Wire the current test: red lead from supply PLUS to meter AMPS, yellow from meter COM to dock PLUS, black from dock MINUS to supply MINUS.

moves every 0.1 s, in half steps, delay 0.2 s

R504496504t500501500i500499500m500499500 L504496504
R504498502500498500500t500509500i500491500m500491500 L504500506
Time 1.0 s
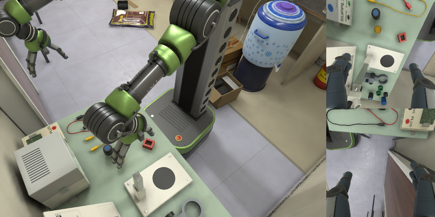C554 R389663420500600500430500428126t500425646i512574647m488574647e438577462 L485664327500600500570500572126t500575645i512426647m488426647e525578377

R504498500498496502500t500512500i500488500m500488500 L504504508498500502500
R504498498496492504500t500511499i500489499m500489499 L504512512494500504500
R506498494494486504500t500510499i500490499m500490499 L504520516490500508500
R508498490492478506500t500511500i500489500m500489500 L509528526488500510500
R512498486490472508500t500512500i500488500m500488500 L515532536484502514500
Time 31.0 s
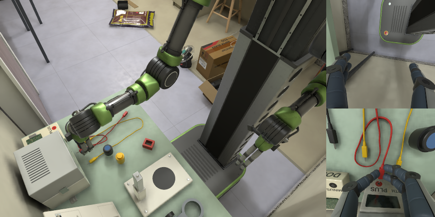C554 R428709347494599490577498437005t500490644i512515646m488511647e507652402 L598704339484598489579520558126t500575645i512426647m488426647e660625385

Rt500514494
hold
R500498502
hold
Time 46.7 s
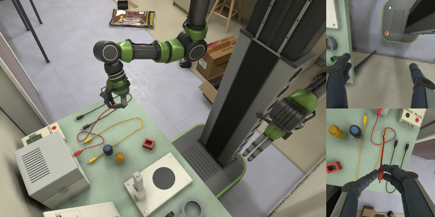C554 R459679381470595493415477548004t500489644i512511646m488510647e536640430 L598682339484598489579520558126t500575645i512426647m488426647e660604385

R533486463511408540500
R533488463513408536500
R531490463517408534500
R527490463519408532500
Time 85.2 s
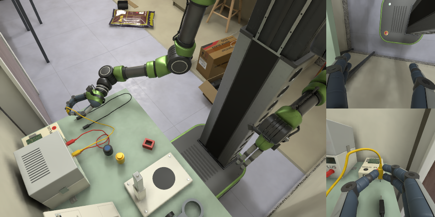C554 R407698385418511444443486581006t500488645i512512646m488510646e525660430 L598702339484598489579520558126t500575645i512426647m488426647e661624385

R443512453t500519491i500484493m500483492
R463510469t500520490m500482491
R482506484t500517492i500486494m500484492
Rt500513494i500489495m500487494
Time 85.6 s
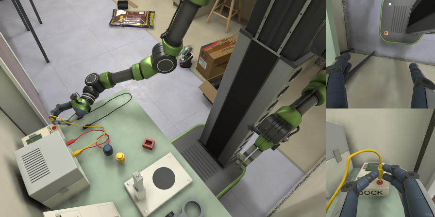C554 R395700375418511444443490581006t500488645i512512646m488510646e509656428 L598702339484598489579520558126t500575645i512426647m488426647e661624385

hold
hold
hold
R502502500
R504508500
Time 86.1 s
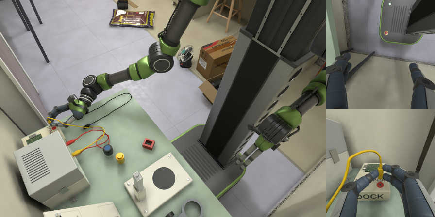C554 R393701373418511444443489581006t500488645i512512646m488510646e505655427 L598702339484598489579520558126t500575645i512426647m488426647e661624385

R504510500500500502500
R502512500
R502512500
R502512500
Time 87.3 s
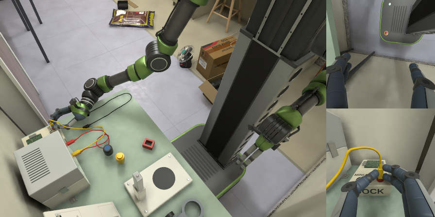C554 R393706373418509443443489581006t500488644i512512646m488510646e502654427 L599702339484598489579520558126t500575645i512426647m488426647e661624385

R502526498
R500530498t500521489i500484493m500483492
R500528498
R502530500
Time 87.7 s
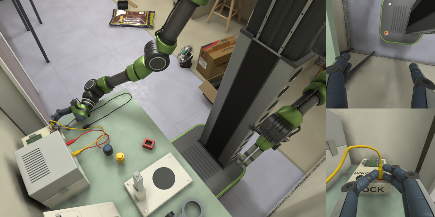C554 R393707373418509443443489581006t500488644i512512646m488510646e500653426 L599702339484598489579520558126t500575645i512426647m488426647e661624385

R500502500
R500502500502500496500
hold
hold
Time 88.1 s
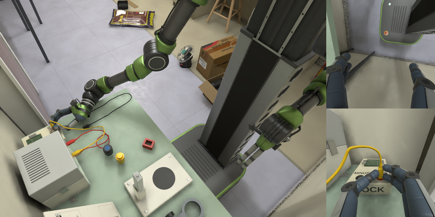C554 R393707373418509443443488581006t500489644i512513646m488510646e499652426 L599702339484598489579520558126t500575645i512426647m488426647e661624385

hold
hold
R502498502502502498500
R502494502
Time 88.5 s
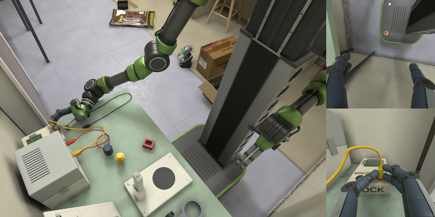C554 R393707373418509443443488581006t500489644i512513646m488510646e501653426 L599702339484598489579520558126t500575645i512426647m488426647e661624385

hold
R502494502500500500500
Rt500518491i500486494m500485493
Rt500520489i500484493m500483492
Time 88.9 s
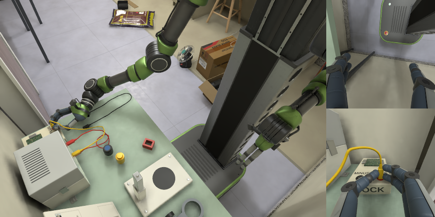C554 R393707373418511444443488581006t500489644i512513646m488511646e502654426 L598702339484598489579520558126t500575645i512426647m488426647e661624385

hold
hold
R502498500t500520490
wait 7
Rt500515494i500489496m500488495
R502496502t500504498i500497499m500496499
R502494502t500499500i500501500m500501500
Rt500498500i500502500m500502500
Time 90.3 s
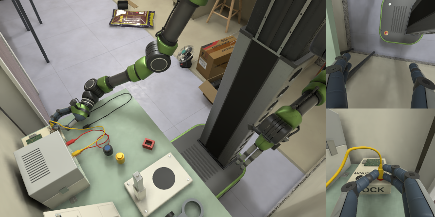C554 R393707373418511444443488581007t500488644i512513646m488511646e502654426 L598702339484598489579520558126t500575645i512426647m488426647e661624385

Rt500497500i500503500m500503500
Rt500496500i500505500m500505500
Rt500494500m500507500
hold
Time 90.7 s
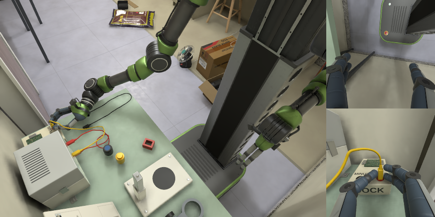C554 R393706373418510444443488581013t500485645i512515646m488514647e503654427 L598702339484598489579520558126t500575645i512426647m488426647e661624385

Rt500497501i500502501
hold
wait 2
R500496500
hold
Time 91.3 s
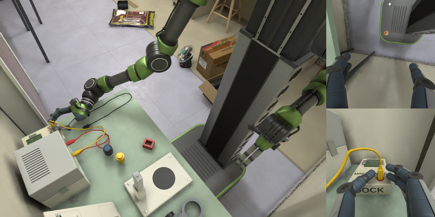C554 R393706373418511444443488581024t500479646i512520647m488520647e503654427 L598702339484598489579520558126t500575645i512426647m488426647e661624385

R502496500
R506496504
R510494508
R510490514
R511488524
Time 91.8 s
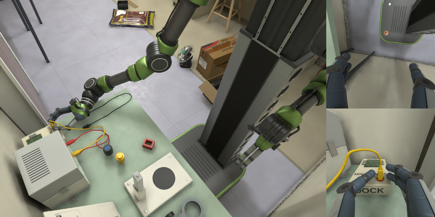C554 R393706373418511444443488581024t500479646i512520647m488520647e503654427 L598702339484598489579520558126t500575645i512426647m488426647e661624385

R513480538
R519474546502498502500
R523476539512494512500
R527480525527488523500
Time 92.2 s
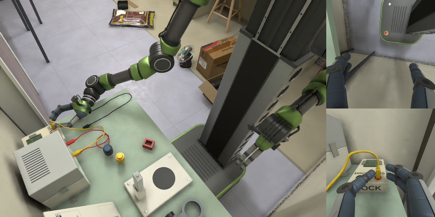C554 R395704377418511444443489581024t500479646i512520647m488520647e507656428 L598702339484598489579520558126t500575645i512426647m488426647e661624385

R524486511545480537500
R520490504559474549500
R516492502567466554500
R514494502571462556500
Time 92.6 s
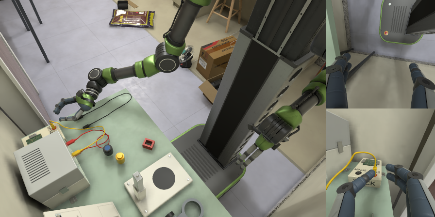C554 R399700382420509440440472575024t500479646i512520647m488520647e512657430 L598702339484598489579520558126t500575645i512426647m488426647e661624385

R512494502573458556500
R512494502573456556500
R512494502573452554500
R512494504575450550500
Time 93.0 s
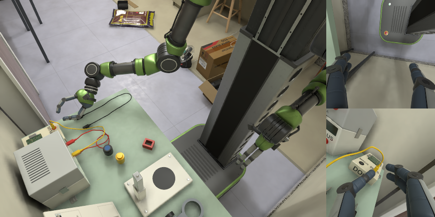C554 R402699382431511428445428542024t500479646i512520647m488520647e513658430 L598702339484598489579520558126t500575645i512426647m488426647e661624385

R510496504575448548500
R510496506575448544500
R510496506575446540500
R510496506577444538500
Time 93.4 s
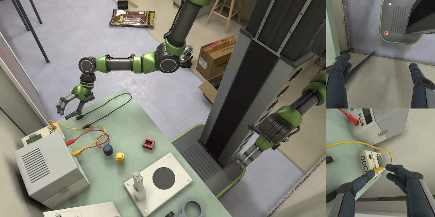C554 R404699382446524419463407497024t500479646i512520647m488520647e512657429 L598702339484598489579520558126t500575645i512426647m488426647e661624385

R508498506579442534500
R508498506579442530500
R508498506581442524500
R510500504583442520500
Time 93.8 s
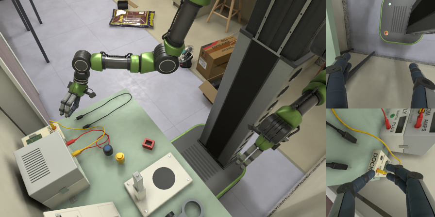C554 R406699383466553422500417444024t500479646i512520647m488520647e510657427 L598702339484598489579520558126t500575645i512426647m488426647e661624385

R510502504582442514500
R512506504584444510500
R514510504586446504500
R520518506582450500500
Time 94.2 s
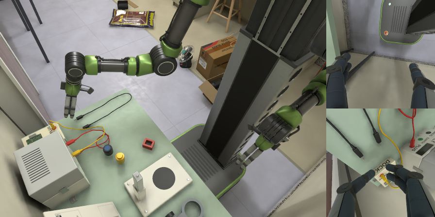C554 R408700385480579442529448420024t500479646i512520647m488520647e507655422 L598702339484598489579520558126t500575645i512426647m488426647e661624385

R530534511562462497500
R538548515538476497500
R540548513
R536538501508496500500
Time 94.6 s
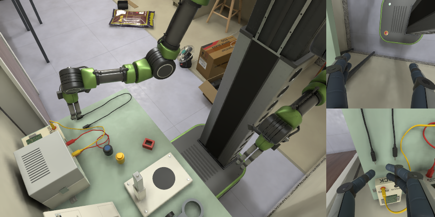C554 R411704387491598484559492419024t500479646i512520647m488520647e505654416 L598702339484598489579520558126t500575645i512426647m488426647e661624385

R534522483
R531510469
R533504459
R531502459
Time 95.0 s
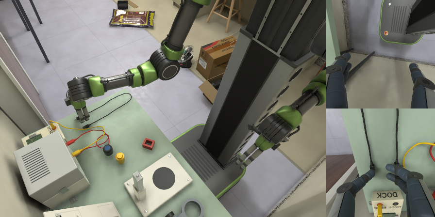C554 R417711387493599492563499422024t500479646i512520647m488520647e509655417 L598702339484598489579520558126t500575645i512426647m488426647e661624385

R525500465
R517500478
R510500488
hold
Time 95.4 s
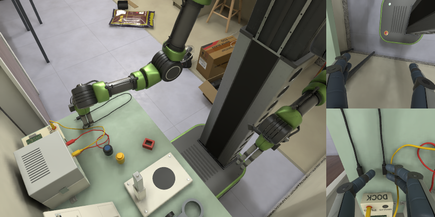C554 R422712381492599492562499422024t500479646i512520647m488520647e512656415 L598702339484598489579520558126t500575645i512426647m488426647e661624385

hold
R502498500
hold
hold
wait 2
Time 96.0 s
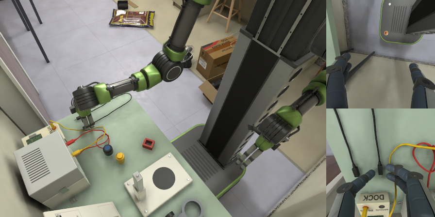C554 R424712379493599492562499422024t500479646i512520647m488520647e512656415 L598702339484598489579520558126t500575645i512426647m488426647e661624385

R500498500
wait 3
R500508500498502500500t500501500i500499500m500499500
R500518500t500507498i500494499m500495499
R502526500t500502500i500498500m500498500
R502526500500502500500t500507497i500494498m500494498
R502518500t500498501i500501500m500501500
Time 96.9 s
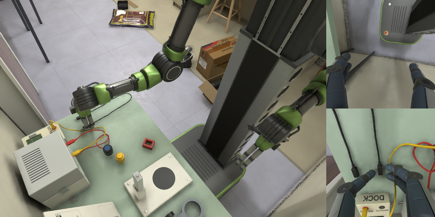C554 R423712379493599492562498422022t500480646i512519647m488519647e512656415 L598702339484598489579520558126t500575645i512426647m488426647e661624385

hold
Rm500502501
Rt500502501i500499501m500497501
Rt500503501i500497501
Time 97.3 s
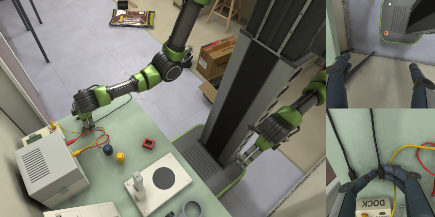C554 R423716379493599492561498421015t500484645i512515645m488517646e512656415 L598702339484598489579520558126t500575645i512426647m488426647e661624385

Rt500504501m500495500
Rt500505500i500496500m500494500
Rt500506500i500495500m500494500
Rt500502499i500499500m500498499
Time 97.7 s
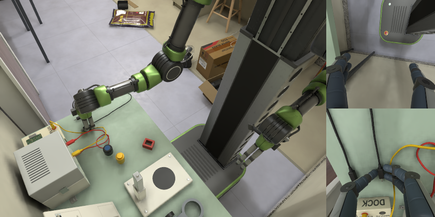C554 R423716379492599492561498421011t500486646i512514646m488514647e512656415 L599702339484598489579520558126t500575645i512426647m488426647e661624385

Rt500511495i500492497m500491496
Rt500520490i500485494m500484493
Rt500525487i500481492m500480491
hold
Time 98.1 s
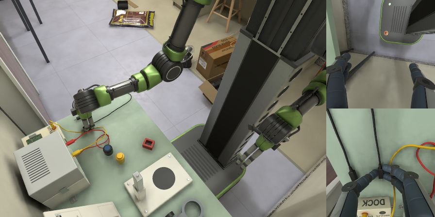C554 R423716379492599492561498421009t500487646i512512647m488512647e512656415 L599702339484598489579520558126t500575645i512426647m488426647e661624385

hold
R496492504
R490478504
R476458505496502500500
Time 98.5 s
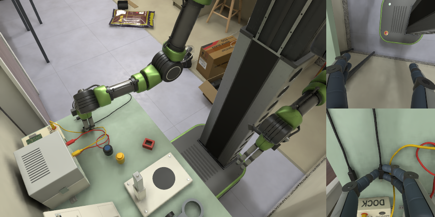C554 R423716379493599492561498421006t500489645i512512646m488511647e511656415 L599702339484598489579520558126t500575645i512426647m488426647e661624385

R468442505486508500500t500518492i500485494m500485494
R468442507462522501500t500517492i500486494m500486494
R474452509440536499500
R480468510424548498500
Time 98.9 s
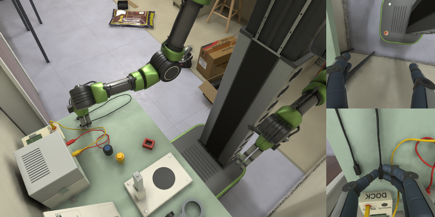C554 R420711379493599489560496420006t500489645i512512647m488512647e509655415 L598702339484598489579520558126t500575645i512426647m488426647e661624385

R486478510420552494500
R488484508420556490500
R490486506420558486500
R490490504421558480500
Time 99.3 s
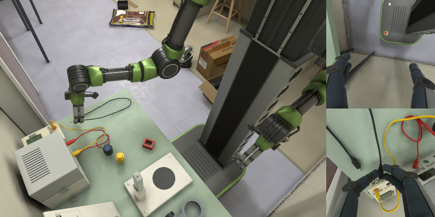C554 R416704380487588455539463416006t500489645i512512647m488512647e511656421 L598702339484598489579520558126t500575645i512426647m488426647e661624385

R492492502421558476500
R492494502423558472500
R492494500425558468500
R492496498427556464500
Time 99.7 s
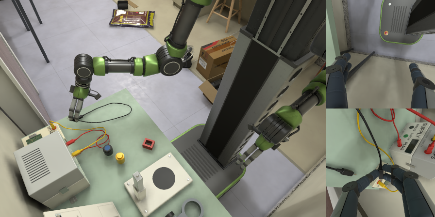C554 R414702380474562426507424435006t500489645i512512647m488512647e514658426 L598702339484598489579520558126t500575645i512426647m488426647e661624385

R492498496427556460500
R492498496427554456500
R492500494429552454500
R494500494429550450500
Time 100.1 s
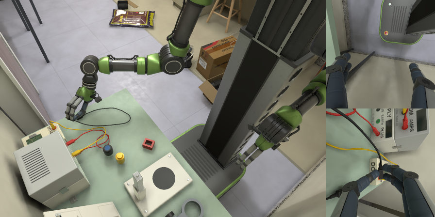C554 R412701379458537417477407470006t500489645i512512647m488512647e517658428 L598702339484598489579520558126t500575645i512426647m488426647e661624385

R494500492429548448500
R492498490429546446500
R492498488429542446500
R492498486429540444500
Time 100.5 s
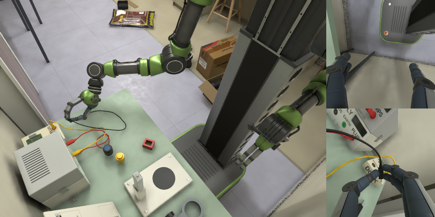C554 R410700378438515423447419527006t500489645i512512647m488512647e519659429 L598702339484598489579520558126t500575645i512426647m488426647e661624385

R490500484431536442500
R483498474433532444500
R475496461439528447500
R469496445457518465500
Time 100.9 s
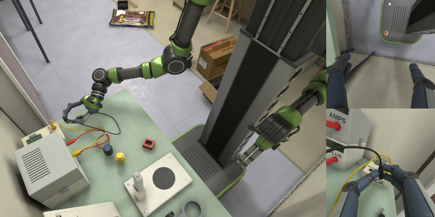C554 R408700376424509436438459567006t500489645i512512647m488512647e520659429 L598702339484598489579520558126t500575645i512426647m488426647e661624385

R466500435
R473504443
R481506458
R491504478500500500500
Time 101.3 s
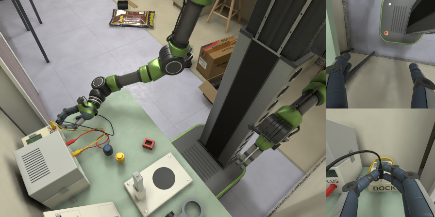C554 R403700368419511443442495581006t500489645i512512647m488512647e516658427 L598702339484598489579520558126t500575645i512426647m488426647e661624385

R498502490
hold
hold
R500498500
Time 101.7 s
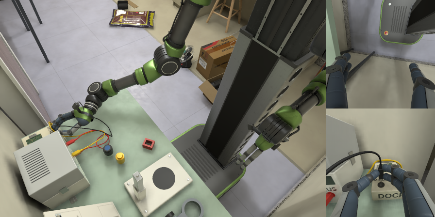C554 R400701363418511443442496582006t500489645i512512647m488512647e512657425 L598702339484598489579520558126t500575645i512426647m488426647e661624385

hold
hold
hold
hold
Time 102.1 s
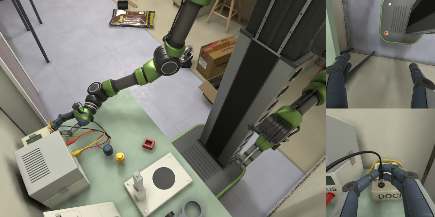C554 R400701363418511443442495582006t500489645i512512647m488512647e512657425 L598702339484598489579520558126t500575645i512426647m488426647e661624385

hold
R502502500502500500500
R504506500
R504510498
R502512498
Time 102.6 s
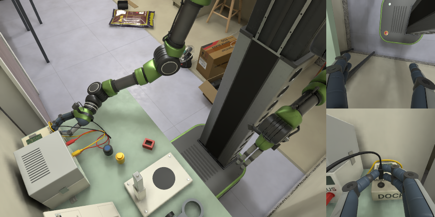C554 R400701363418511443442495582006t500489645i512512647m488512647e512657425 L598702339484598489579520558126t500575645i512426647m488426647e661624385

R500512500
R500512500
R502512500
R502514500t500518492i500485494m500485494
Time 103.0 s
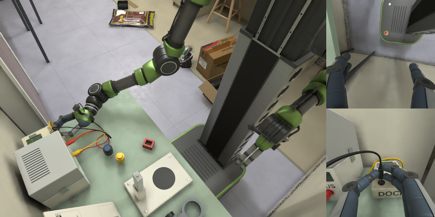C554 R400703363418511443442495582006t500489645i512512647m488512647e511657425 L598702339484598489579520558126t500575645i512426647m488426647e661624385

R502514500t500517492i500486494
R502514500t500519491i500484494m500484493
R500514500t500521489i500483492m500482492
R500516500t500523488i500481492m500480491
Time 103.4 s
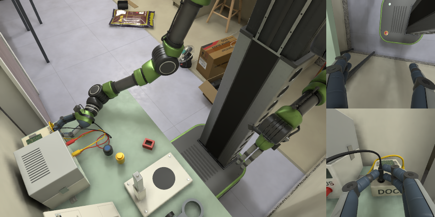C554 R400705363418511443442495582006t500489645i512512647m488512647e510656424 L598702339484598489579520558126t500575645i512426647m488426647e661624385

R500520500
R502522500
R500522500
R500522500
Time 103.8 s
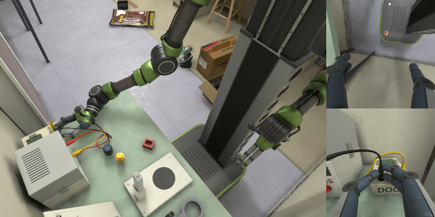C554 R400707363418510443442494582006t500489645i512512647m488512647e508656424 L599702339484598489579520558126t500575645i512426647m488426647e661624385

R500526500
R500530500
R496504498500500500500
R498502500502500496500
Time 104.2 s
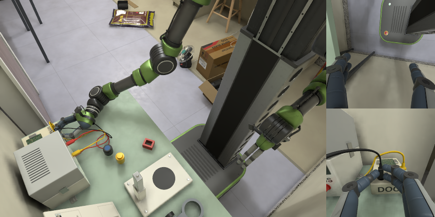C554 R401707363418509443442494581006t500489645i512512647m488512647e507655424 L599702339484598489579520558126t500575645i512426647m488426647e661624385

hold
hold
hold
hold
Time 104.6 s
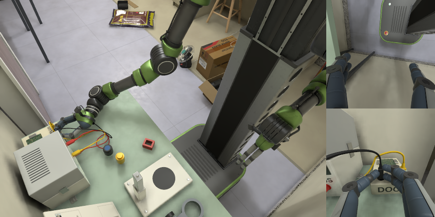C554 R401707363419510443442494581006t500489645i512512647m488512647e508656424 L599702339484598489579520558126t500575645i512426647m488426647e661624385

R500500500
R500496500
hold
hold
Rt500518492i500485494m500485494
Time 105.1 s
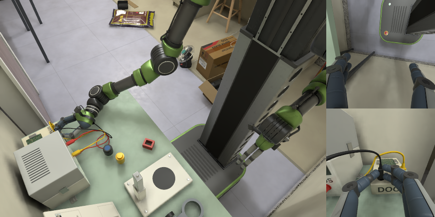C554 R401707363419510443442494581006t500489645i512512647m488512647e508656424 L598702339484598489579520558126t500575645i512426647m488426647e661624385

R500496500500502500500t500517492i500486494m500486494
hold
Rt500519491i500484493m500484493
Rt500521489i500483492m500482492
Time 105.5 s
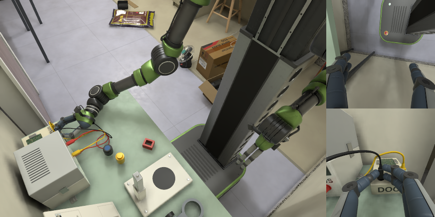C554 R401706363418511443443495582006t500489645i512512647m488512647e509656424 L598702339484598489579520558126t500575645i512426647m488426647e661624385

Rt500518491i500485493m500484493
Rt500507496i500494497m500494497
Rt500495500i500504499m500504499
Rt500490501i500508500m500508500
Rt500490501i500508500m500509500
Rm500506500
